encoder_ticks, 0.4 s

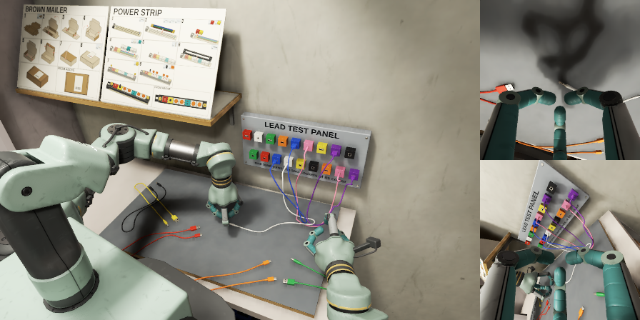R joints 48 62 -67 130 -2 -38 -91, 542 -166 185, 84 52 -12, -10 -6 -99, 19, tips 0 -18 133, 15 9 132, -15 9 132. L joints 93 31 -106 92 -115 90 12, 531 158 51, -1 0 -100, 93 -37 0, 16, tips 0 16 133, 14 -8 132, -14 -8 132. Torso joints 325. Base. Camera -53 -350 799, 66 50 -56, 57 -82 -6
2591,2754,1283,3527,2025,1613,1014,19,0,-18,133,15,9,132,-15,9,132,3103,2399,847,3093,743,3076,2185,16,0,16,133,14,-8,132,-14,-8,132,325,0,0,2048

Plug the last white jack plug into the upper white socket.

2591,2754,1283,3528,2025,1613,1014,20,0,-18,132,15,9,133,-15,9,132,3054,2393,844,3044,730,3035,2184,16,0,16,133,14,-8,133,-14,-8,133,325,0,0,2048
